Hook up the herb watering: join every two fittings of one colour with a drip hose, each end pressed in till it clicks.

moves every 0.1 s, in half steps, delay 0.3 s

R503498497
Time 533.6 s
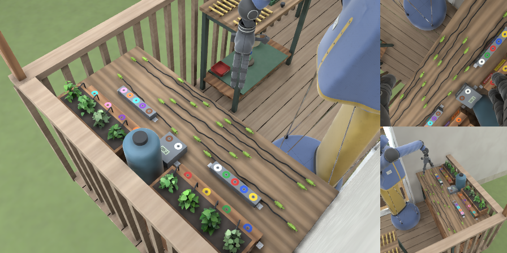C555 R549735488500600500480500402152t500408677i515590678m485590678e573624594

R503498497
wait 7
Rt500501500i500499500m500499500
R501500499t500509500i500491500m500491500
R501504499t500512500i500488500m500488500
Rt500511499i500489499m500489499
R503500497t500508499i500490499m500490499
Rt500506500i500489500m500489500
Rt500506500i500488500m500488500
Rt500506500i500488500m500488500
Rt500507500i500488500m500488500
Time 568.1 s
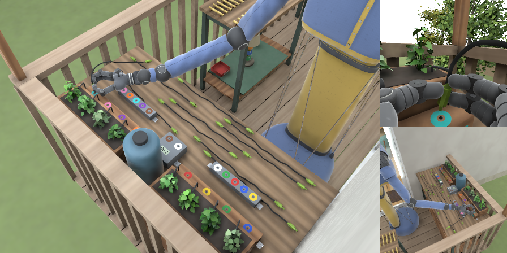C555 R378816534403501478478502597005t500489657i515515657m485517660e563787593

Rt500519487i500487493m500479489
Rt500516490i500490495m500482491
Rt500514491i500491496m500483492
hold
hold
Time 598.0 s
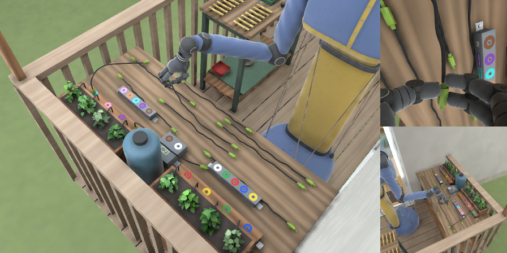C555 R474818544459591497415461465006t500485657i515510660m485515659e613802594

R478486552470536529500
R480486545467536529500
R480488531466536528500
R483490517464534529500e518482550
R487490498463532528500e530500510
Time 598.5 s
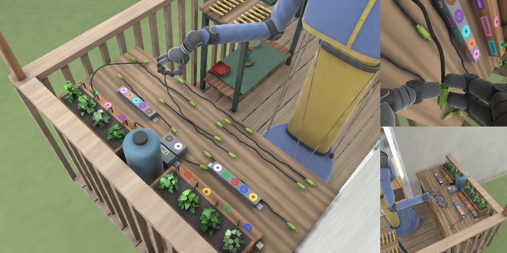C555 R466815558439579497421439504006t500485657i515510660m485515659e614796627

R492490483460530528500
R493492465459526526500
R495492455459524526500
R497494445456522526500e546526419
R498496441453520523500e544522421
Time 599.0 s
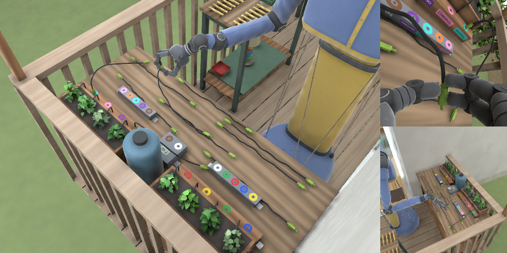C555 R461812561421561494445432548006t500485657i515510660m485515659e620793635

R498496441452516522500e539518428
R498494441450512523500
R497494439450508523500
R494494436450504523500
R487498432450498523500
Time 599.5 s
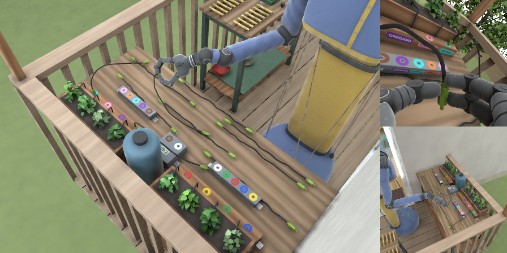C555 R459811545408537489472454584006t500485657i515510660m485515659e633801610

R478500429452492522500
R456502426460484519500e449504485
R435508424467476515500e415500496
R418510427480472508500e390496507
R410512431494470503500
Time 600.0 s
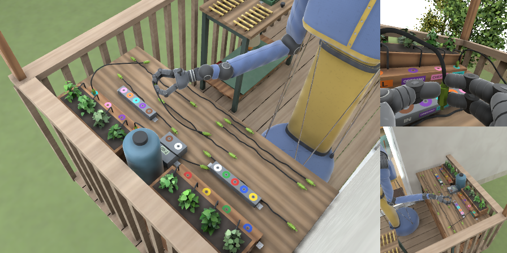C555 R454810526403511478477492597006t500485657i515510660m485515659e632803598

R406510435500468500500
R408510436501468499500
R417510444503472497500
R429506452503476497500
R448502467501482499500
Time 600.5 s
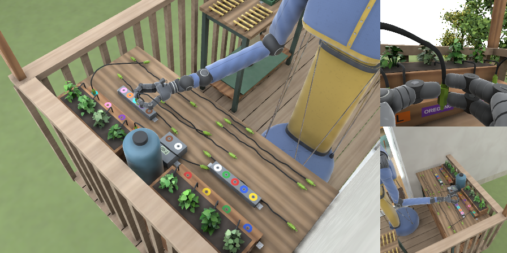C555 R431814505411501454454503589006t500485657i515510660m485515659e600800599

R468500481503490500500
R487498493504494499500
hold
hold
hold
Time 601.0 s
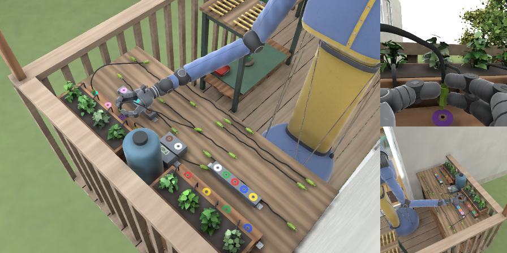C555 R417817495420502440440502580005t500485657i515510660m485515659e583795597

hold
hold
R504502501501502501500
R506508503501502504500
R508512506501500504500e494498503
R507510504501500504500e493496504
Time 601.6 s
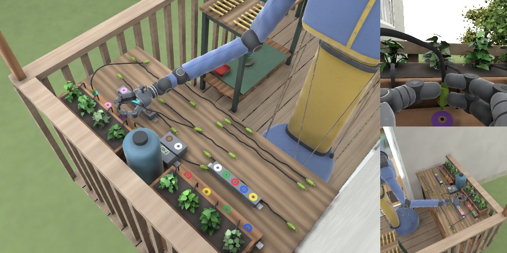C555 R416817495420503440440502580005t500485657i515510660m485515659e582795598

R504508501
R500504497
R496502496
R497502497
R501504499
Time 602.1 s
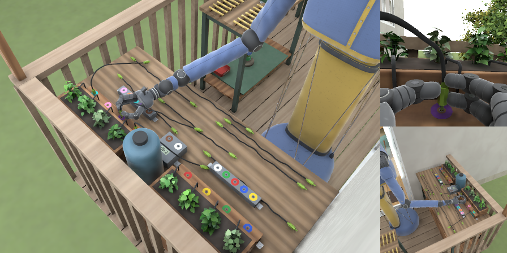C555 R417821496420501440440499580005t500485657i515510660m485515659e582795598

R504504501
hold
hold
hold
R503502500
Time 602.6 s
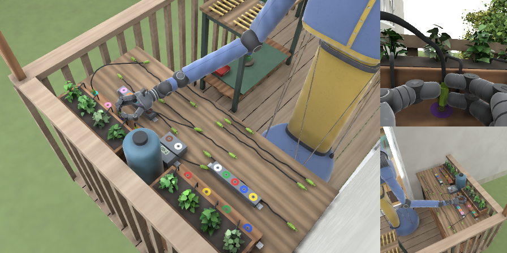C555 R417822495420501440440499580005t500485657i515510660m485515659e582795597

Rt500521486i500480488
R503500500
R503502500
R503508500
R503514500501500499500
R503518500
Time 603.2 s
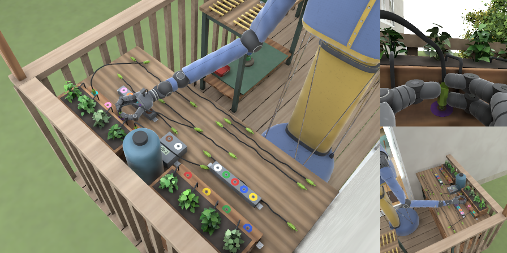C555 R417822495420501440440499580005t500485657i515510660m485515659e582795597

R503522500
R503526500
R503526500501500501500
hold
R501522501503500500500
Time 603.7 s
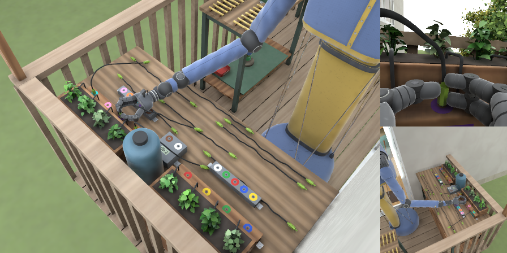C555 R417824495420502440440499580005t500485657i515510660m485515659e581794596

R501512501
R503502500
R503498500
R503494500
hold
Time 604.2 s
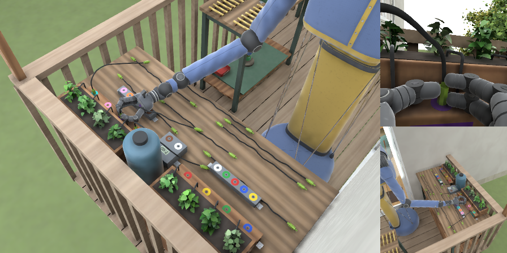C555 R417824495420502440440497580005t500485657i515510660m485515659e581794596

R503494500499500501500
hold
hold
Rt500519489i500483490m500483491
Rt500508495i500494495m500493496
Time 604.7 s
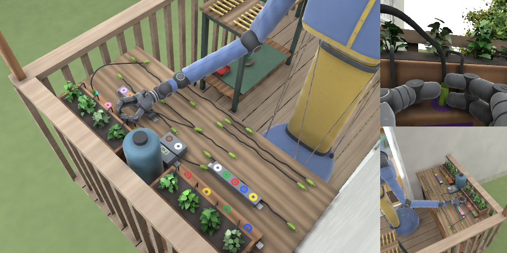C555 R417824495420502440440497580005t500485657i515510660m485515659e582795597

Rt500496500i500507499m500504499
Rt500491502i500512500m500508500
Rt500491502i500512500m500508500
Rt500493502i500508501m500507501
Rt500498501i500502501m500502501
Rt500501500
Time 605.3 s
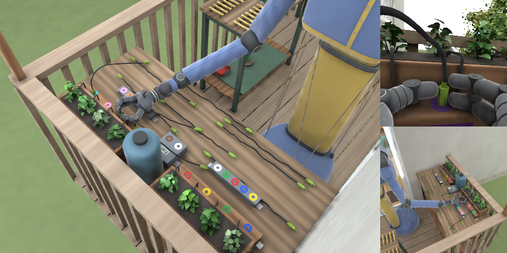C555 R417824495420502440440497580021t500477658i515520660m485521659e582795597

R507494504i500499500m500499500
R514490509m500499500
R532488522500502500500
R556486538500506500500
R577482551504512496500e583518539
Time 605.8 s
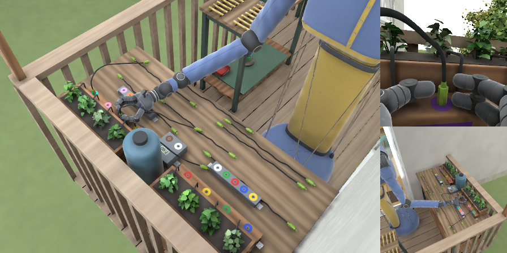C555 R418824496420502440440497580024t500476659i515523660m485523660e583795598

R591478559512518486500e600518545
R598476566519522476500e607514541
R598476566522524468500e600510531
R597474565525524462500e582506521
R595474564529524458500e565504512
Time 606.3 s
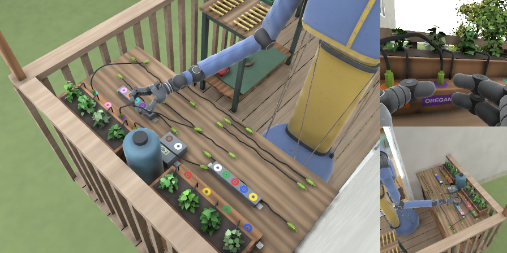C555 R437820510414515451450496587024t500476659i515523660m485523660e606799609

R587472561535516461500e537500515
R576468555541506468500e504494530
R560464550547496474500e470486549
R543462539548486478500e444480560
R531460532548476481500e436478554
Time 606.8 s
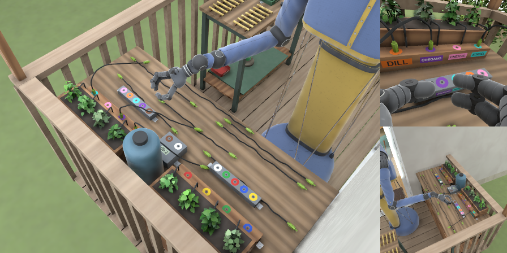C555 R459816527418551473461487591024t500476659i515523660m485523660e621800614

R526458527547472482500e446484530
R522456529545470484500
R521460527544466482500
R519468529540464481500
R522478529537464481500e542542337
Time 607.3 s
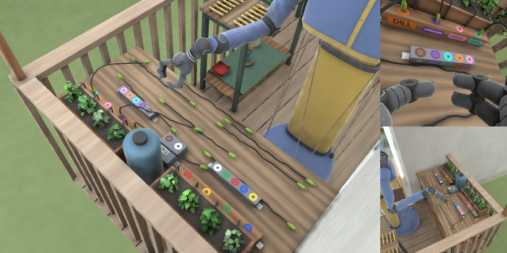C555 R470806538434574487440457567024t500476659i515523660m485523660e608794628

R521490530536464479500
R521500536534462478500
R522510540531460478500
R523516539530458476500
R523522539527456476500
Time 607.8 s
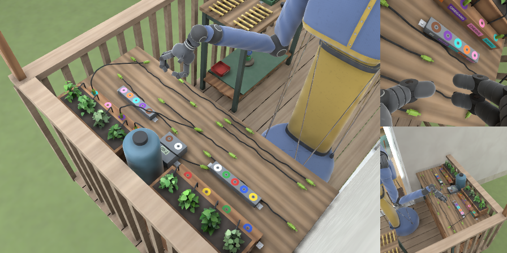C555 R476802547451587494415454526024t500476659i515523660m485523660e617803590

R525526540526454478500
R526530539522452479500
R525532540520452480500
R525538537519450482500
R521544536516450482500e496494473
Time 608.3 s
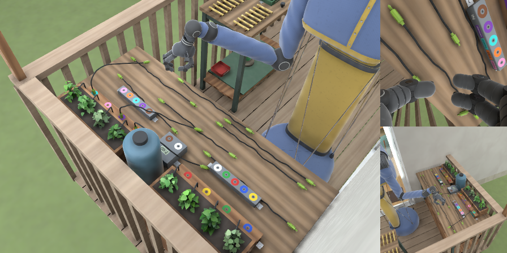C555 R483809557469595498406469483024t500476659i515523660m485523660e618803572

R518556530512452483500e497496480
R514568520509462486500e499500501
R510566516506474489500e500504517
R504546510503488494500e500502520
R503524503501496499500
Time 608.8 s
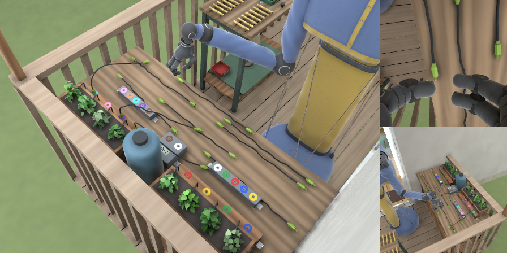C555 R489825566486599500422489438024t500476659i515523660m485523660e618801561

R503506500
hold
hold
hold
R504510499501498496500
